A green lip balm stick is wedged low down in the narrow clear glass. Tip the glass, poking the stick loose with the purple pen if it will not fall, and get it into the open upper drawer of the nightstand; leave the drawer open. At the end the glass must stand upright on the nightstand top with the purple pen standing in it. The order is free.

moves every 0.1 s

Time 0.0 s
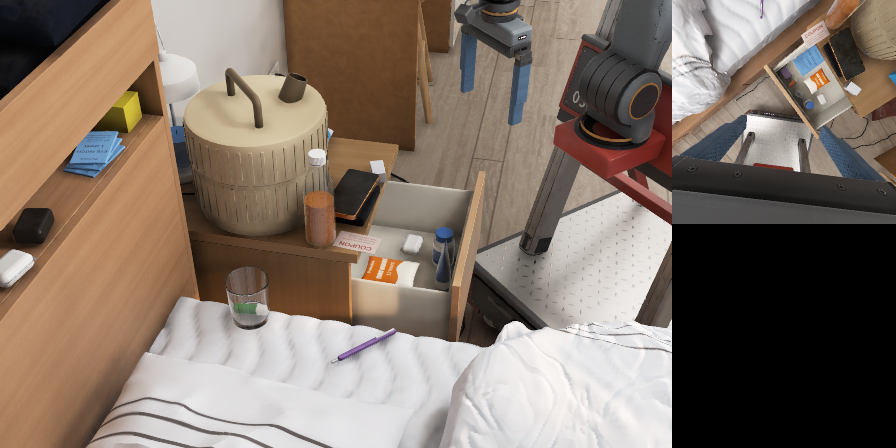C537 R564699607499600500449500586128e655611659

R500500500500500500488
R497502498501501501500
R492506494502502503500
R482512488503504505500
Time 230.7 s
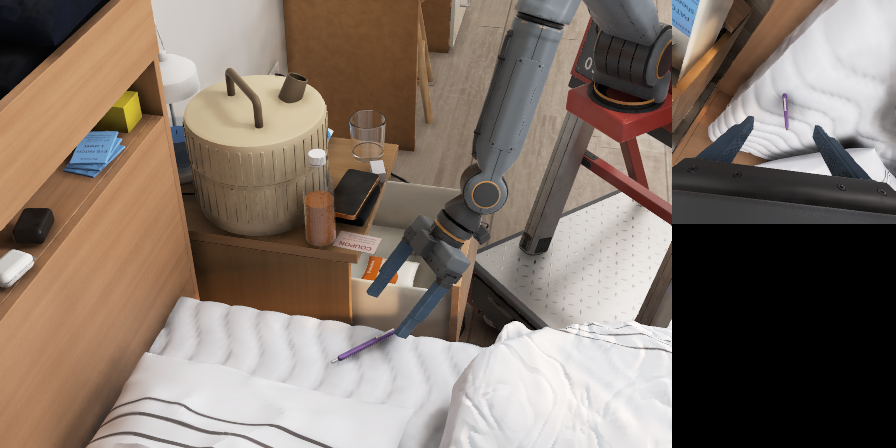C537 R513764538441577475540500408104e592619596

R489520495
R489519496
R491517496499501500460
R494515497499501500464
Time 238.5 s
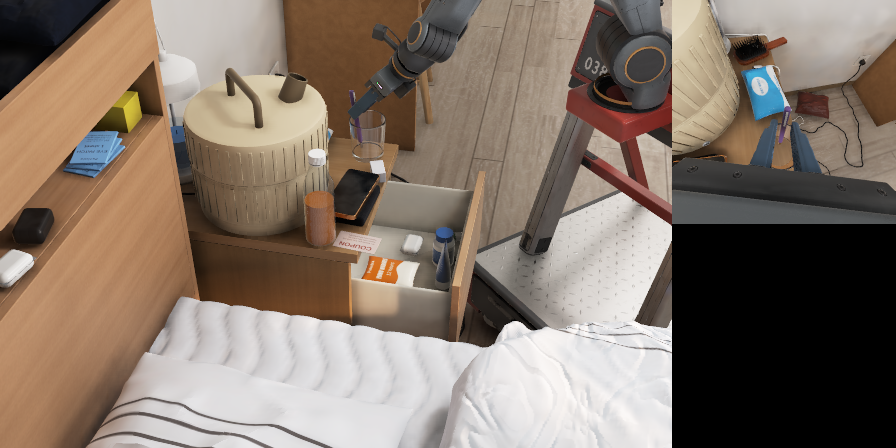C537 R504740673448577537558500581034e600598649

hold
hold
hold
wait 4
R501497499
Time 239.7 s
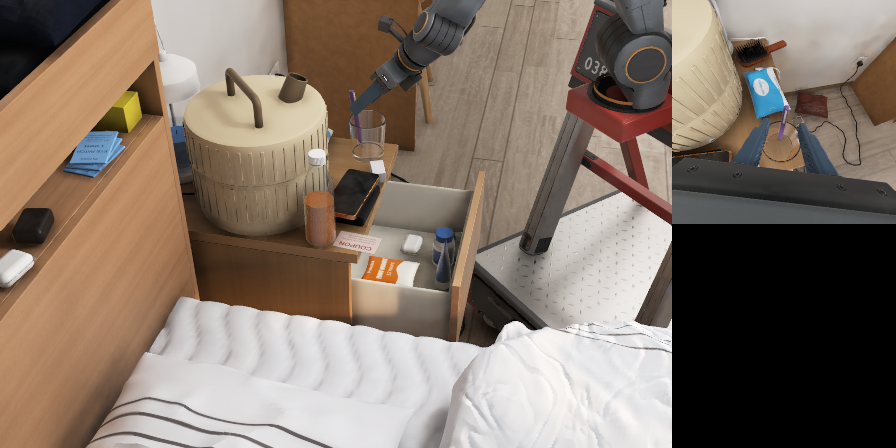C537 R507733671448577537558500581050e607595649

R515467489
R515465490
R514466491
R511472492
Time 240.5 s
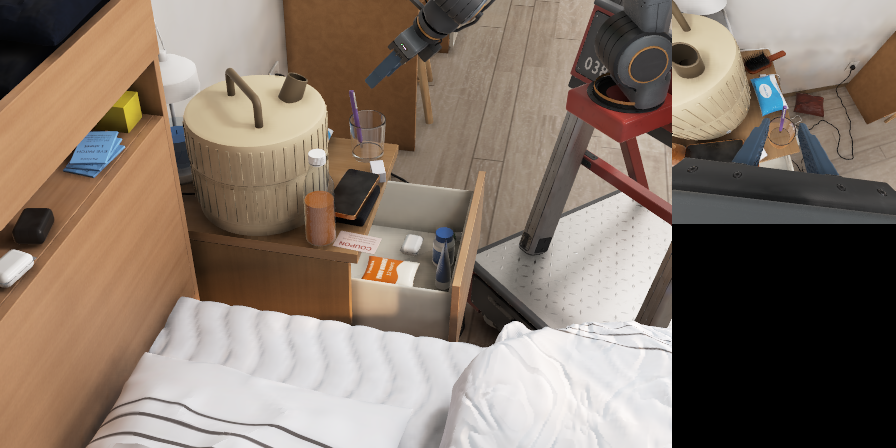C537 R515715665448577537558500581050e631590649

hold
hold
hold
hold
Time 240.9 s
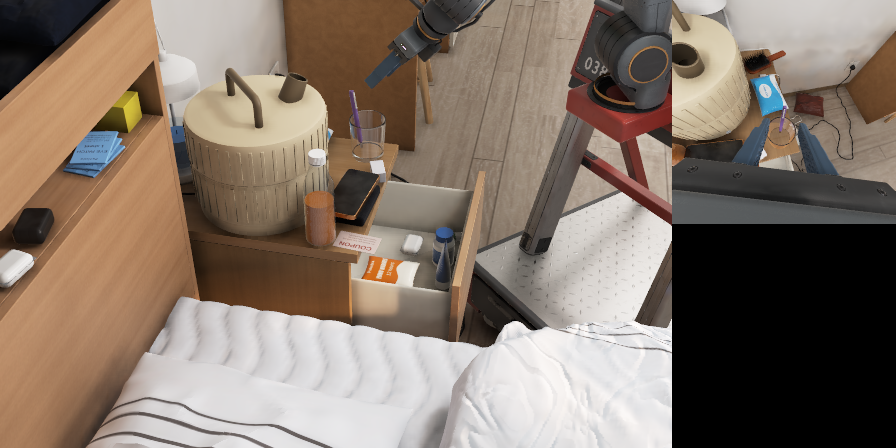C537 R515715665448577537558500581050e630590649

hold
hold
hold
hold
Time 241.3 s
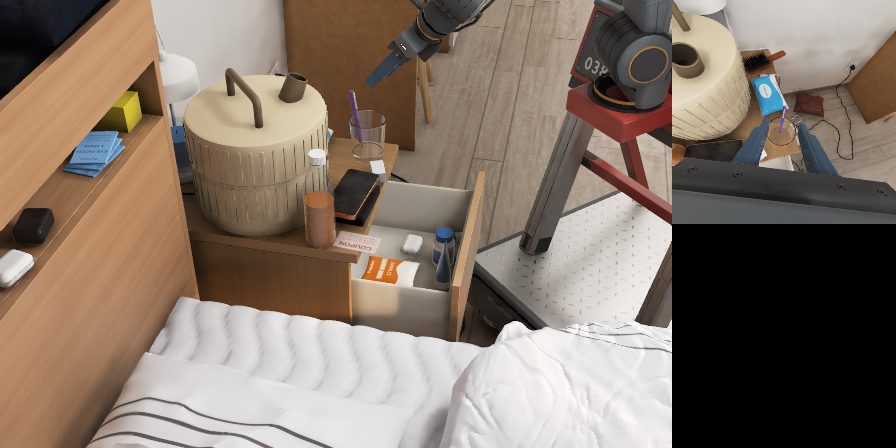C537 R515715665448577537558500581050e630590649

done
